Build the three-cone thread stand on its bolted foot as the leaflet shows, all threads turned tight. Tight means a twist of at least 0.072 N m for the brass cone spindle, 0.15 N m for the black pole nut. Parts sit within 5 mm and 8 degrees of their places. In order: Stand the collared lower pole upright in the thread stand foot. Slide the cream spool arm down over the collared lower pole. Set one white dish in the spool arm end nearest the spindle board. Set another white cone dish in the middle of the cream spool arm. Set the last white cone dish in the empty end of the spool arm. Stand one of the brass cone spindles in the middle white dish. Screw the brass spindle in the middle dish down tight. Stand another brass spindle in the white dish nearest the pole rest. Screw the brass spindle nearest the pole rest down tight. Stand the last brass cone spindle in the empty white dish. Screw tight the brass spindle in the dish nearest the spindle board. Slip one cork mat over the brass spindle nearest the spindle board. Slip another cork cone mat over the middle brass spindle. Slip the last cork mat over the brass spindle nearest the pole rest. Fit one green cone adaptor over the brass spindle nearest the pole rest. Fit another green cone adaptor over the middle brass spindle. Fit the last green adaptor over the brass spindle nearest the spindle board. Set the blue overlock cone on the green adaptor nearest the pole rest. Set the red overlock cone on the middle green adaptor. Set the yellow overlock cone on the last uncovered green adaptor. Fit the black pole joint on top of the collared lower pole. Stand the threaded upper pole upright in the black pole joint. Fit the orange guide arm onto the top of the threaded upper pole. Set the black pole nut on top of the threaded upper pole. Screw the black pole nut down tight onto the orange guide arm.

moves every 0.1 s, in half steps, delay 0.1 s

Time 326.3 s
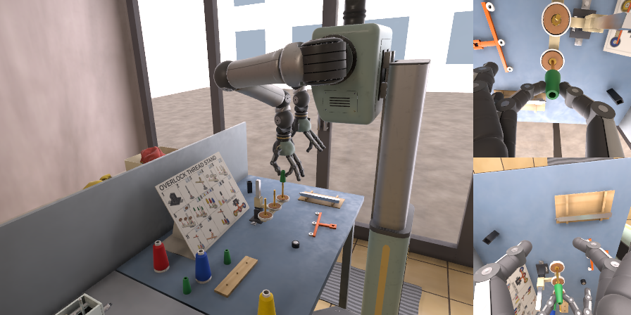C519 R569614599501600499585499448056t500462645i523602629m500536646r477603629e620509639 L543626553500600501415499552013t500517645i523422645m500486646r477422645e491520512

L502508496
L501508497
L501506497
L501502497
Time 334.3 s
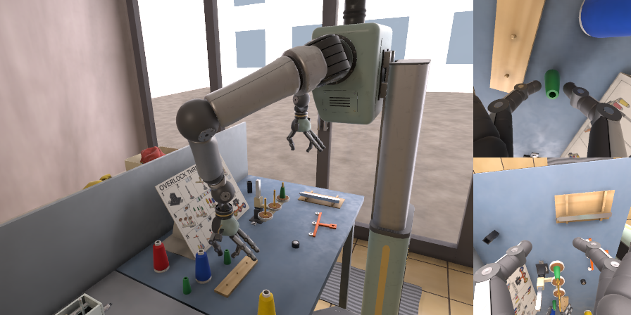C519 R569614599501600499585499448056t500462645i523602629m500536646r477603629e620509639 L484665475501600500404500528028t500524645i523397629m500478646r477398629e475537423

Lt500495500m500505500
Lt500495500m500505500
Lt500495500m500505500
Lt500495500m500505500
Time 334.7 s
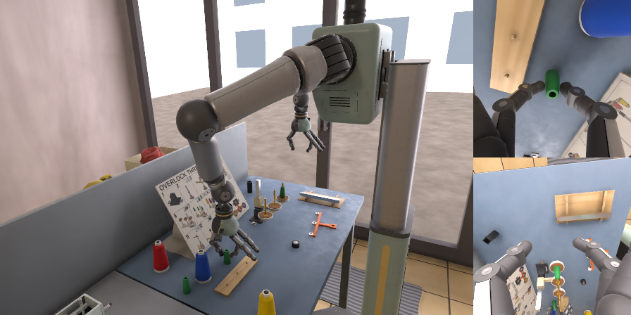C519 R569614599501600499585499448056t500462645i523602629m500536646r477603629e620509639 L484665475501600500404500528018t500519645i523397629m500483647r477398629e475537423

Lt500499500m500501500
Lt500496498i500502502m500508497r500502502
Lt500491496i500506505m500515493r500506505
L502494499t500488495m500519491
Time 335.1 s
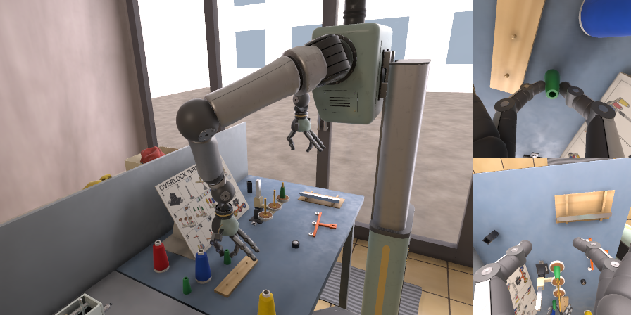C519 R569614599501600499585499448056t500462645i523602629m500536646r477603629e620509639 L484665475501600500404500528015t500517645i523398630m500485647r477398630e475537423

L502468499i500506505m500518492r500506505
L504436502t500488495i500506505m500518492r500506505
L509412506500498500500i500506505r500507505
L517404516i500507505r500507505
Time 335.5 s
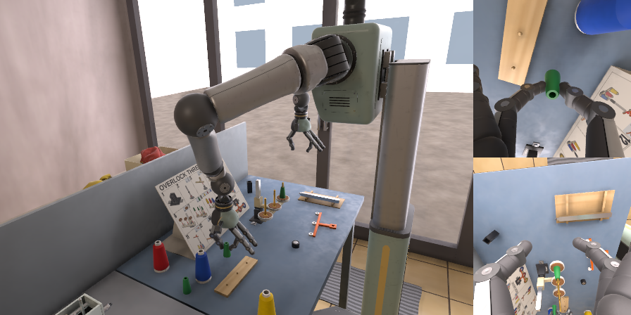C519 R569614599501600499585499448056t500462645i523602629m500536646r477603629e620509639 L484656475500600501404500528013t500517644i523405636m500486646r477406636e475533420

L527406533500496500500r500506504e489464505
L538416547500494500500r500506504e481470530
L548432562500492500500i500503502e475484555
L556448571500492500500i500504502e473494578
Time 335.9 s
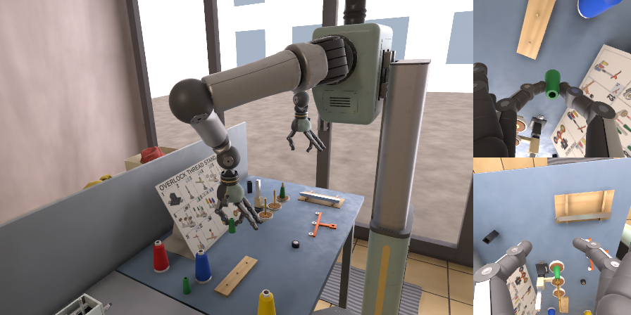C519 R569614599501600500585499448056t500462645i523602629m500536646r477603629e620509639 L490636483500600501403500525013t500517644i523411640m500486646r477413641e473525420

L562462574500490500500
L563468579500490500500
L565472579499490498500i500503502
L565472579500490500500i500504502e493500622
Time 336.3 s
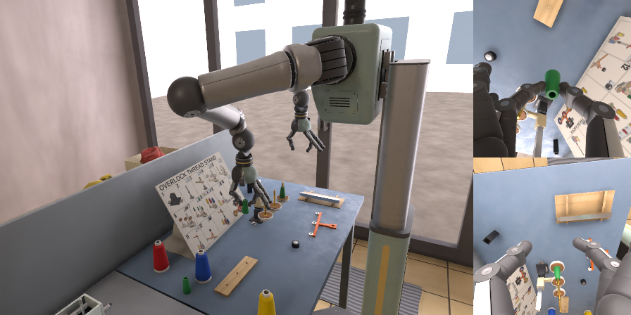C519 R569614599501600500585499448056t500462645i523602629m500536646r477603629e620509639 L503628499500600501402500518013t500517644i523415642m500486646r477415642e468525439

L565472580500490500500e499480632
L565470580500490500500e509460640
L564470578500490500500e519460629
L564472578500490500500i500502501e532464624
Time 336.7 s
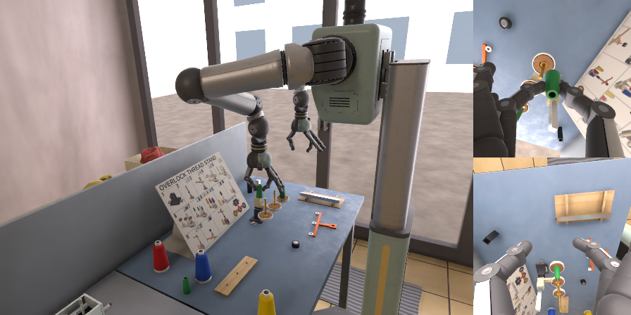C519 R569614599501600499585499448056t500462645i523602629m500536646r477603629e620509639 L517622517499600500401499511013t500517644i523419644m500486646r477415642e468522467

L565476575502490499500e539466612
L559484569502490499500e542482594
L541512548
L522534524502496499500
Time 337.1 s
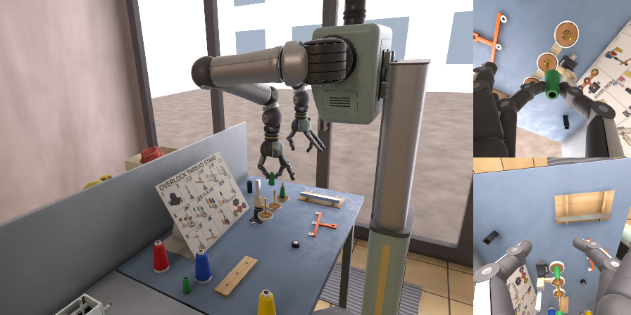C519 R569614599501600499585499448056t500462645i523602629m500536646r477603629e620509639 L530619533499600500400499504013t500517644i523421645m500486646r477415642e476515492

L508528505
L501510497
hold
hold
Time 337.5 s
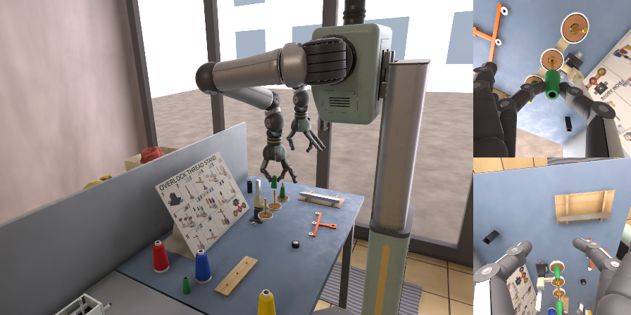C519 R569614599501600499585499448056t500462645i523602629m500536646r477603629e620509639 L531624535500600501400500503013t500517644i523421645m500486646r477415642e478519496

hold
hold
hold
L501498494
hold
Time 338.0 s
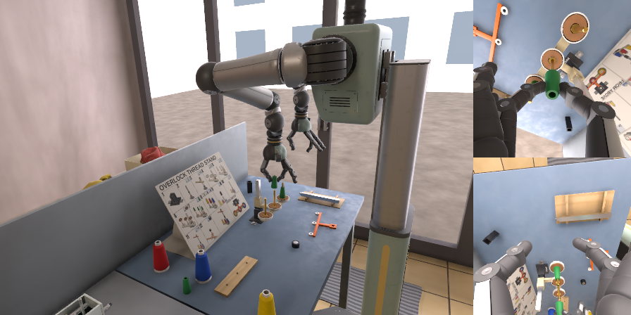C519 R569614599501600499585499448056t500462645i523602629m500536646r477603629e620509639 L532623535500600501400500503013t500517644i523421645m500486646r477415642e478519496

hold
L501500497
hold
L501502497498500501500
L501504497
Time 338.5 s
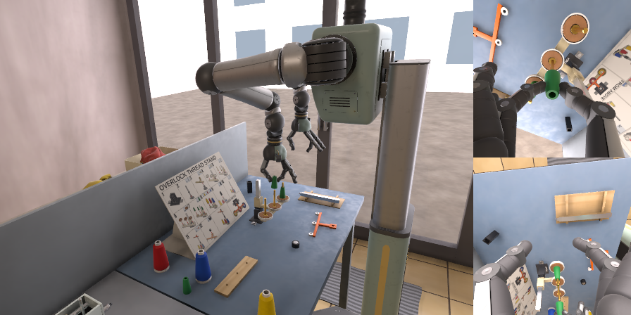C519 R569614599501600499585499448056t500462645i523602629m500536646r477603629e620509639 L532624534500600501400500503013t500517644i523421645m500486646r477415642e478520495

L502508499498500501500
L502510499
L502510496
L501510494
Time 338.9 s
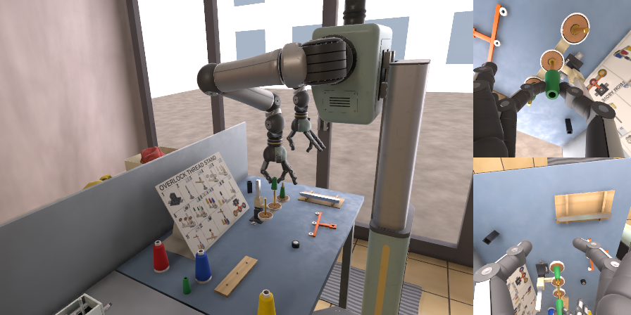C519 R569614599501600499585499448056t500462645i523602629m500536646r477603629e620509639 L532625535499600499400499503013t500517644i523421645m500486646r477415642e479521497

L501510497
L499508498
L499506498
L501502497
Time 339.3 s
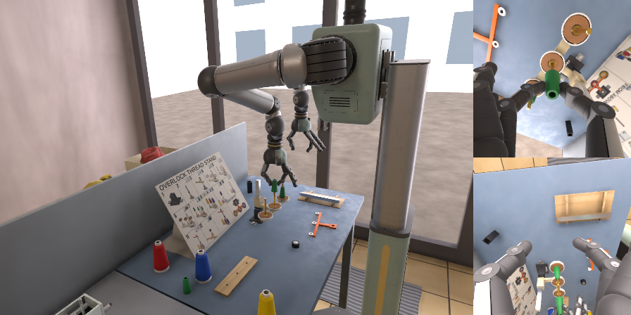C519 R569614599501600499585499448056t500462645i523602629m500536646r477603629e620509639 L532628534499600499400499503013t500517644i523421645m500486646r477415642e479522497

hold
hold
L501520497
L500542496
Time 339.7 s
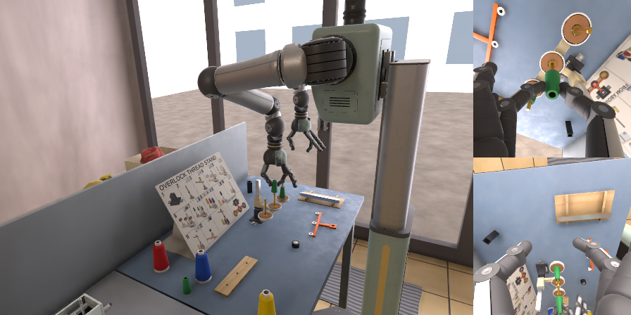C519 R569614599501600499585499448056t500462645i523602629m500536646r477603629e620509639 L532628534499600499400499503013t500517644i523421645m500486646r477415642e479523497

L500550496
L499548498
L498542497
L501534497500500500500
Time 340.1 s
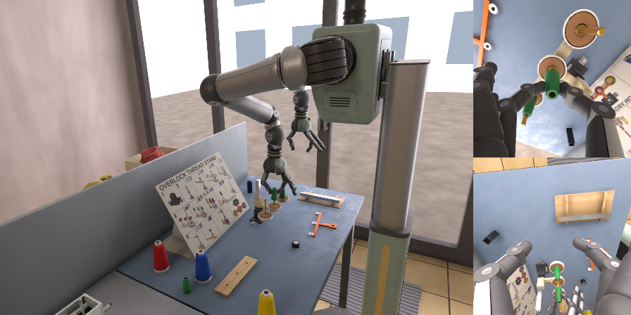C519 R569614599501600499585499448056t500462645i523602629m500536646r477603629e620509639 L532638534499600499400499503013t500517644i523421645m500486646r477415642e481530496

L501524497
L500516496
hold
L501500497
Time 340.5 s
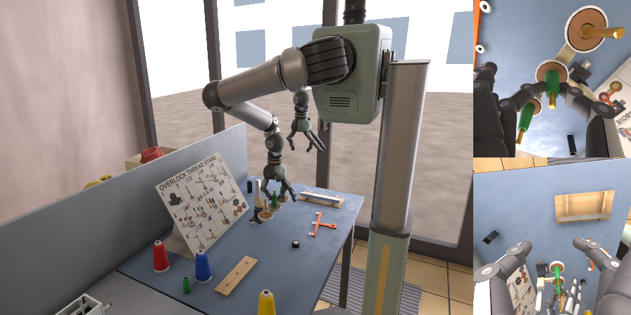C519 R569614599501600499585499448056t500462645i523602629m500536646r477603629e620509639 L531644534499600499400499503013t500516644i523421645m500486646r477415642e482534496

L501500497
hold
Lt500491497m500514495
Lt500497499m500505499
L501500497500502500500t500501500m500499500
L501500497500500500500e501494506
Lt500501500
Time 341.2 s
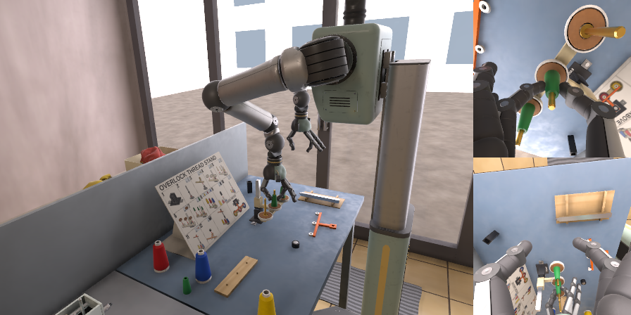C519 R569614599501600499585499448056t500462645i523602629m500536646r477603629e620509639 L531644534499600499400499503016t500518644i523421645m500484646r477415642e482534496

Lt500501500m500499500
Lt500503500m500497500
Lt500508500i500492496m500492500r500494496
L501494497t500510500i500486492m500491500r500490494
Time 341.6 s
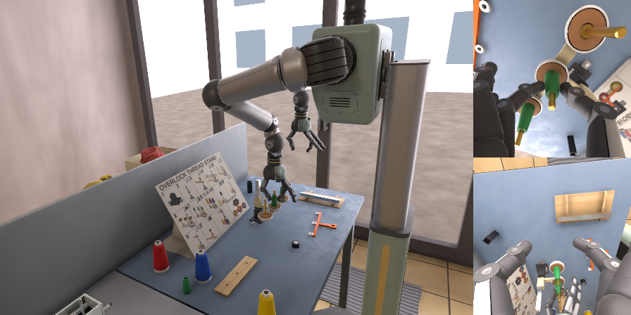C519 R569614599501600499585499448056t500462645i523602629m500536646r477603629e620509639 L531644534499600499400499503020t500520644i523421645m500482646r477415642e482533497

L501466497t500507500i500486492r500487491
L499436494i500489492r500489491
L483424476500502500500i500491493r500492494
L464434454500504500500i500493494r500494494
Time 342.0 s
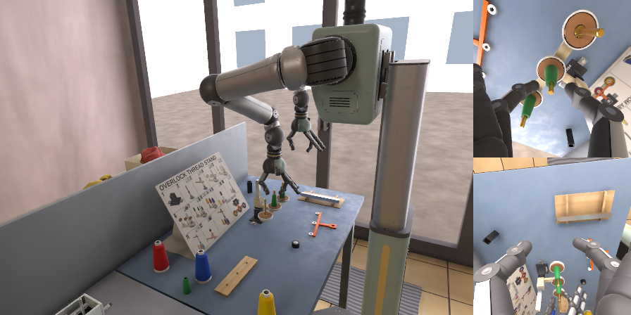C519 R569614599501600499585499448056t500462645i523602629m500536646r477603629e620509639 L531635534499600499400499503035t500527645i523406636m500474646r477403634e480529496

L445464433500506500500i500493494r500496496
L435496420500506500500r500497497e459478410
L431512415500506500500e462484401
L431514415499506498500e469490392
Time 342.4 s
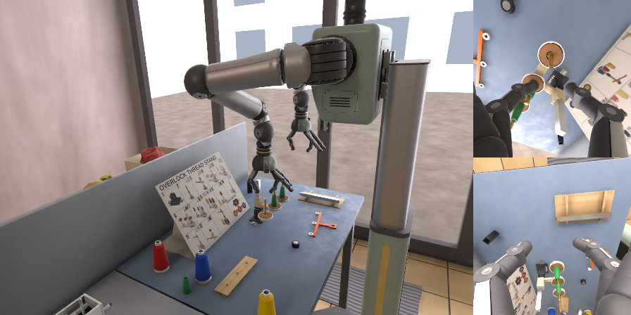C519 R569614599501600499585499448056t500462645i523602629m500536646r477603629e620509639 L518629519499600499400499507036t500528645i523398630m500474646r477398630e472520481

L432514417500508500500e474486389
L432514417500508500500e484498378
L433514414500506500500e495508369
L432516413500506500500e506514365
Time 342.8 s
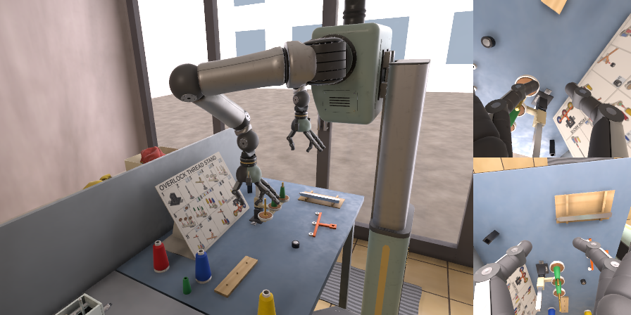C519 R569614599501600499585499448056t500462645i523602629m500536646r477603629e620509639 L504633502500600499401500512036t500528645i523398629m500474646r477398629e466519457

L430514414500506500500e517510375
L430514414500506500500
L432514417500506500500e528498396
L432514417500508500500e535504404
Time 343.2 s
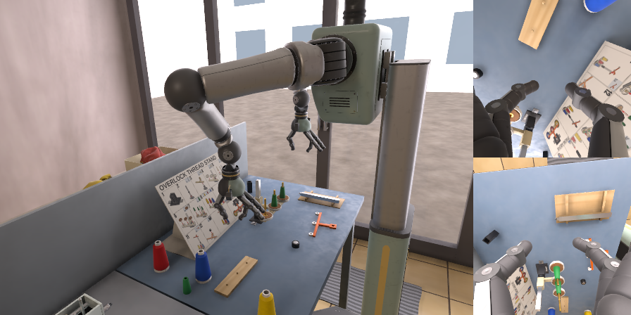C519 R569614599501600499585499448056t500462645i523602629m500536646r477603629e620509639 L488636484500600500401500517036t500528645i523398629m500474646r477398629e469520429

L435512418500508500500
L434512416500506500500
L434514416500506500500
L434514419500506500500
